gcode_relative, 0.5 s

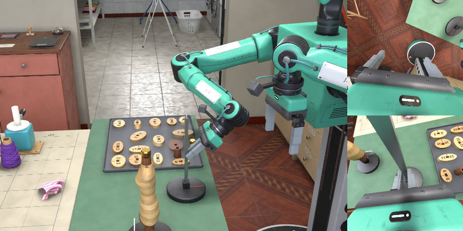R 545 39 978, 72 -11 -68, -15 -99 0, 13. L 431 417 1227, 0 0 -100, 0 -100 0, 110. Base. Camera 906 1200 1714, -23 -87 -44, -97 26 -1

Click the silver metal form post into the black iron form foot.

T1 G91 G1 X-0.1 Y0.1 Z-1.9 A-0.2 B0.2 C-0.2 S34.2
